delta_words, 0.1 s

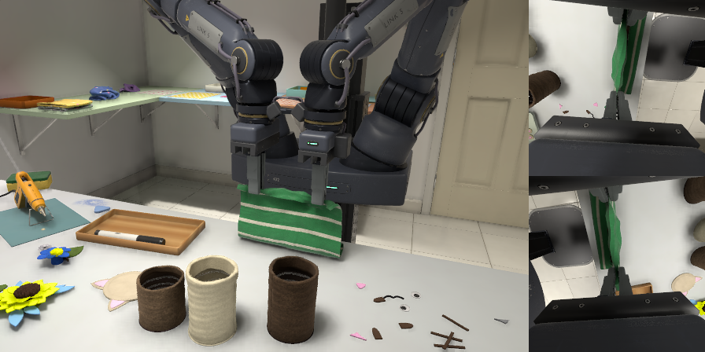R -12 247 681, 0 100 -1, -40 -1 -92, 7. L 97 249 634, 0 100 0, 40 0 92, 2. Base. Camera 1105, 0 32 95, 100 -1 0

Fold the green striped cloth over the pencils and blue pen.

R right 14 down 1 away 32 tipaway 0 open 1 L right 14 away 32 tipaway 0 close 2 B500500500
